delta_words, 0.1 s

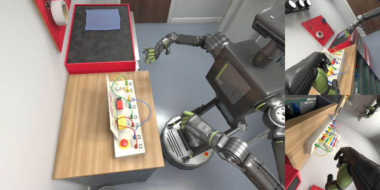R 42 744 741, -98 17 -7, 7 -3 -100, 29, tips 16 16 107, 16 78 107, 6 43 74, -10 40 66, -21 39 59. L 227 669 269, -27 92 28, 59 39 -71, 29, tips 16 -16 107, 16 -77 108, 6 -43 74, -10 -40 66, -21 -39 59. Base. Camera 901, 5 85 52, 100 -6 0

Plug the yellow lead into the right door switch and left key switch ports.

R up 2 away 5 tipleft 1 open 1t499500500i500500500m500500500r500500500l500501500 L right 0 open 1t499500500i500500500m500500500r500500500l500500500 B500500500
